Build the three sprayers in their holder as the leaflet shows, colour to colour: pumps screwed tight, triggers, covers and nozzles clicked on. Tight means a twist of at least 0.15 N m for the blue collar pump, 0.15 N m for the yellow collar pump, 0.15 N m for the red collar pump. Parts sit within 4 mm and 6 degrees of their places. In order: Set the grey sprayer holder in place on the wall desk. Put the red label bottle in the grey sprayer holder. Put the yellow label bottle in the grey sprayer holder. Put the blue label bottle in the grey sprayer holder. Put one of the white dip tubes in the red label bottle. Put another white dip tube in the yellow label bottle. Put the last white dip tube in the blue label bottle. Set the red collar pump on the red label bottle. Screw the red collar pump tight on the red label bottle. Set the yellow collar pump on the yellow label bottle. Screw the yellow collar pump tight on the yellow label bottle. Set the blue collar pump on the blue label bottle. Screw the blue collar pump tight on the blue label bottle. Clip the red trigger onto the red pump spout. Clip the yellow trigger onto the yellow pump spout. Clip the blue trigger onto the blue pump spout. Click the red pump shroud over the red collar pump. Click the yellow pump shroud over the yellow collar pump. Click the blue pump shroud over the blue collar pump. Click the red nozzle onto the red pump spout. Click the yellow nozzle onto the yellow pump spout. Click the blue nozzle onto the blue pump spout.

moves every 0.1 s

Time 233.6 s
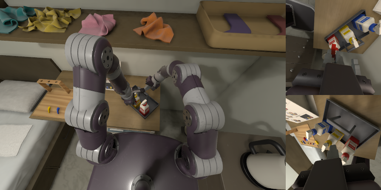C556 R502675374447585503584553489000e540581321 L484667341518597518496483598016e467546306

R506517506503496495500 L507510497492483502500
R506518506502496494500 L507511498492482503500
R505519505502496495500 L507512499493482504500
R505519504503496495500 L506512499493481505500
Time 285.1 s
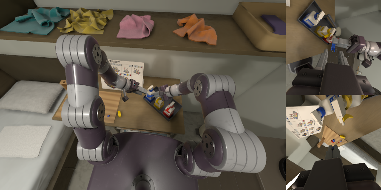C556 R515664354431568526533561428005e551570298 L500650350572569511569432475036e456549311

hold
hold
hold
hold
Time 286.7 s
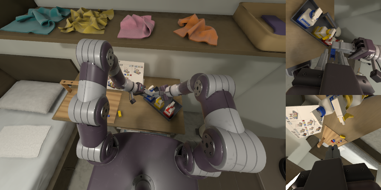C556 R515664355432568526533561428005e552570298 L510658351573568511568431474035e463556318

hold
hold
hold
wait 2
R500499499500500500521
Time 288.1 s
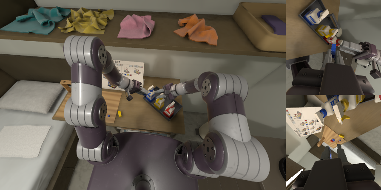C556 R523657352433569526536561430026e555565294 L502653352569572510573432492016e460551313

R517493505504495494500 L493505515474473510500
R517503514506493491500 L498513519472467511500
R518511523508490488500 L500516520473463512500
R518518530509486485500 L501516518475461513500
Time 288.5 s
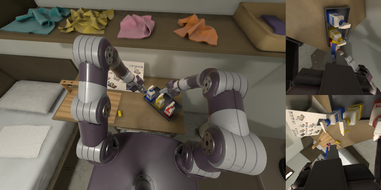C556 R530659358439575525551561439000e557566297 L501658359553584507572450548016e464552316

R518524535510484482500 L502517517477460513500
R517529537511483481500 L502518516480459513500
R515531537511482480500 L502518515482458513500
R514533535510481480500 L503518514485456513500
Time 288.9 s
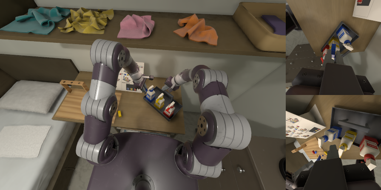C556 R537671375455586523579550465000e556577309 L502666366532595504533485593016e471558321

R512535534508480480500 L502519512487455514500
R510535529507481482500 L501520511490455515500
R508534523506483484500 L500521510493455515500
R505530514505487487500 L500521506495462513500
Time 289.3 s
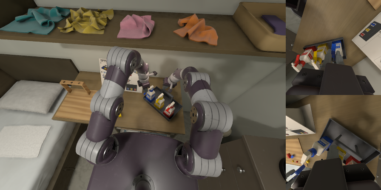C556 R542689388474594521596527498000e554591320 L503677372506600501461502592016e480568325

R502524505503493492500 L499520501498474509500
R500517500501497496500 L498517498500485505500
R499510499 L499512498
R499511499 L500507500
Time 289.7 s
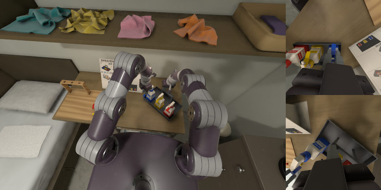C556 R543693391479595522598521503000e553596325 L503683374500600501444499583016e484575330

hold
hold
hold
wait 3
L501500502
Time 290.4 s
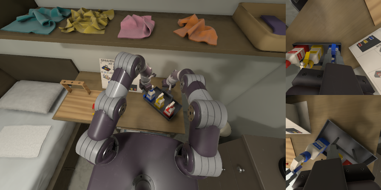C556 R543693391479595522598521503000e553597325 L503684374500600501444499583016e484575330

L501500503
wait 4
L500500501
hold
hold
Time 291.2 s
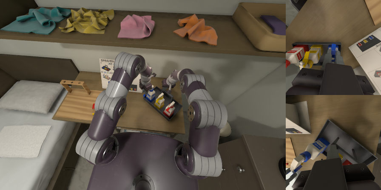C556 R543693391479595522598521503000e553597325 L503684374500600501444499583016e484576331

L501500502
L502501504500501500500
L502502505
L502502505500501500500
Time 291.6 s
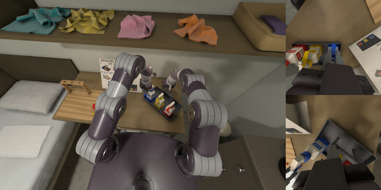C556 R543693391479595522598521503000e553597325 L503684376500600501445499583016e485577331

L503501504
L503500504
L503500504
L504500505
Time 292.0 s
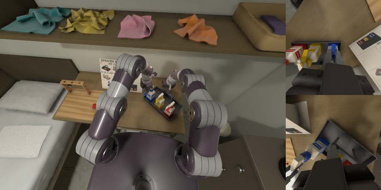C556 R543693391479595522598521503000e553597325 L505684377500600501445499584016e485578332

L504500505
L503500504
L503500504
L504500504500497500500
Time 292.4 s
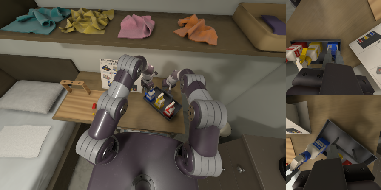C556 R543693391479595522598521503000e553597325 L506684379500600501445499583016e486580332

L505500504500493500500
L505500503500490499500
L505500502500489499500
L504500502500491500500
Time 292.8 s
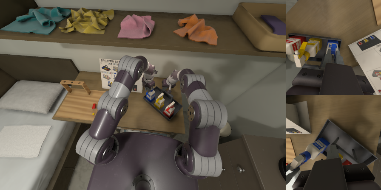C556 R543693391479595522598521503000e553597325 L508684380501600501433500574016e487581332

L504500503500495500500
L504499504500497500500
L504500503499499501500
L503500504
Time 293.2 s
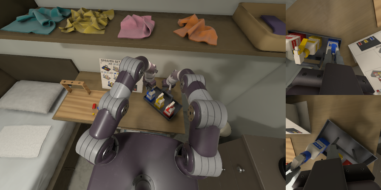C556 R543693391479595522598521503000e553597325 L510684381500600500430500572016e488582333

L503501503
L503501503
L503501504500500500500
L504502505
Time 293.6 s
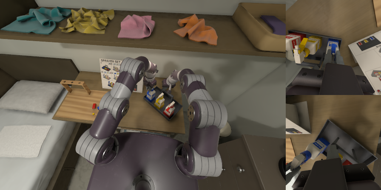C556 R543693391479595522598521503000e553597325 L510684382499600499430500572016e488584333

R499511499500500501500 L504502505
L505502506
L506502507
L506502508
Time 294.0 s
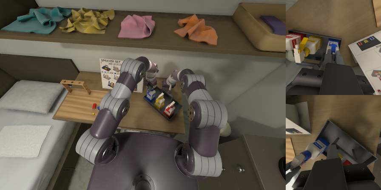C556 R543693392479595523598521503000e554597325 L511684382498600498430500572016e489585334

L506502508
R501501502500500500500 L501502502500500500500
L501502502501500499500
hold
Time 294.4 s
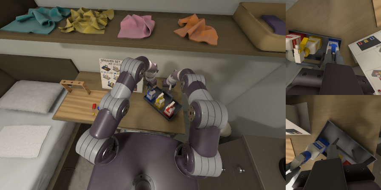C556 R543693391479595523598521503000e553596324 L511683381499600498430500572016e488584332

hold
R500502499
hold
L501502501
L499502499501500499500
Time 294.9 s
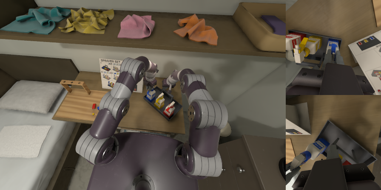C556 R543693391479595523598521503000e553596324 L511684381499600498430500572016e488584332

L498502497
hold
L499501498
hold
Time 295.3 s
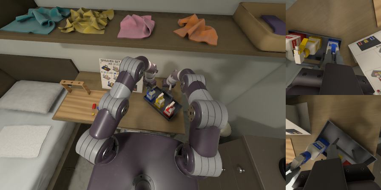C556 R543693391479595523598521503000e553596323 L510684380499600499430500572016e488582332

L499501499
hold
hold
L500501499500500501520
hold
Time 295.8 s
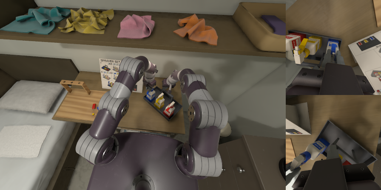C556 R543693391479595523598521503000e553596323 L510684380500600499430500572018e488582332

L500500499500500500500
hold
R500499499 L499496499
R500491499 L499487499
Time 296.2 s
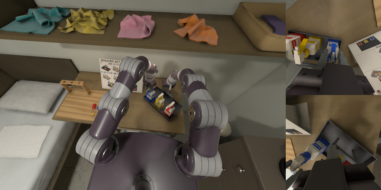C556 R543693391479595523598521503000e553596323 L510684380499600499430500572036e487582331

R500482498500500500500 L498480499
R501478496 L491480497500498500497
R503478493499500499500 L480485495500495500500
R508480487498501498500 L463493494500493500500
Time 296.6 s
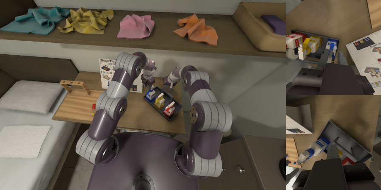C556 R544685389479595522598521503000e553589321 L505676379499600499428500569033e484575329

R513483480497501498500 L449500493500491500500
R519484473497501498500 L441506492500489500500
R524484468496501498500 L437509491500488501500
R526486464496502497500 L436511490500487501500
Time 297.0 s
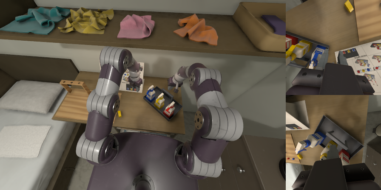C556 R553677378482597519598518500000e556579314 L481678376500600500418500557033e471569329

R527488463496502497500 L436513490500487501500
R527489463496501497500 L436514491500488501500
R527490463496501497500 L436516491500488501500
R528490463496501497500 L437517491500488501500
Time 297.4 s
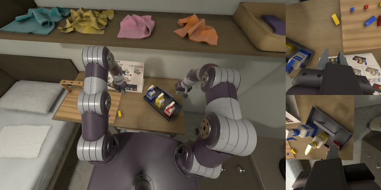C556 R565673363487598515599514497000e561570304 L453684372500600500408500540033e454570332

R528491463495502497500 L437518491500488501500
R528491463495502497500 L437518492501488501500
R528491463496501497500 L437519492501488501500
R528491462496501496500 L438521492500488501500
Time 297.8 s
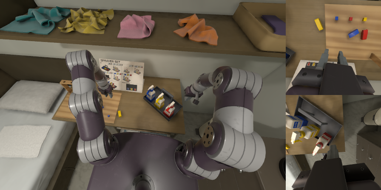C556 R577669347491599510599509494000e565563295 L425693368500600500403500522033e436576332

R528491463496501496500 L439522491500487501500
R528491463496502497500 L439523492501487501500
R529491463496502497500 L441525493501488501500
R529490463496501497500 L447526493500489501500
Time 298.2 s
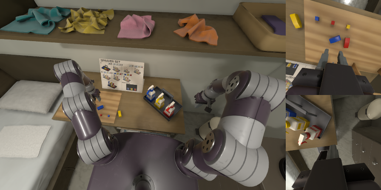C556 R590665332496600506600504492000e568558286 L399703365501600500400501503033e418588330

R526490465496501497500 L456525494500491501500
R522492471496501497500 L473521496501494502500
R517494479497501497500 L488515498501496502500
R510497488 L496508500
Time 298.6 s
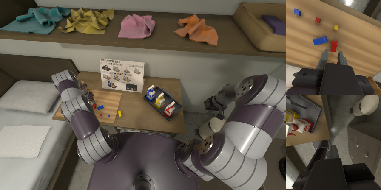C556 R599661320500600502600500490000e570555280 L386713363500600500400500493033e411600329

R505499494 L499503500
hold
hold
R501499499
hold
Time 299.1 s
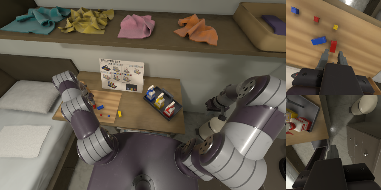C556 R600661318501600501600499490000e570555280 L385714363500600500400500493033e410600329

hold
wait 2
L501499498
L500499497
hold
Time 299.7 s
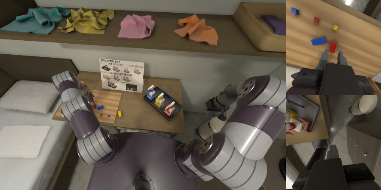C556 R600661318501600501600499490000e570555280 L385714362499600500400499493033e410600329

hold
L501500499
L501506498
L501513498500499500500
L501519498
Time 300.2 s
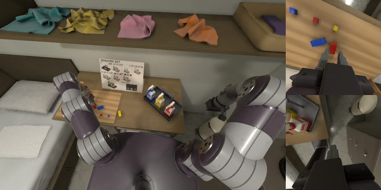C556 R600661318501600501600499490000e569555280 L385716362499600500400499492033e410603329

L501522498
L500520499
L500516499
L501510499
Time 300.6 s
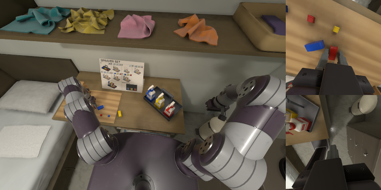C556 R600661318501600501600499490000e570555280 L385725362500600500400500492033e409612329

L501505499
hold
hold
hold
L501499499500500499468
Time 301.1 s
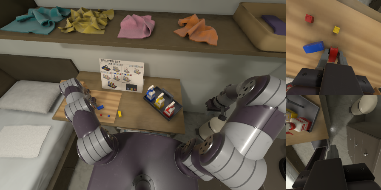C556 R600661318501600501600499490000e570555280 L385728362500600500400500492033e409613329

hold
L500499499
hold
L501492499
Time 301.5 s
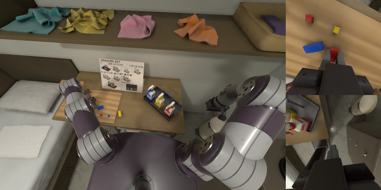C556 R600661318501600501600499490000e570555280 L385728362500600500400500492022e409613329

L501480499
L505471498500502500500
L513468497500505500500
L527469495500508500500
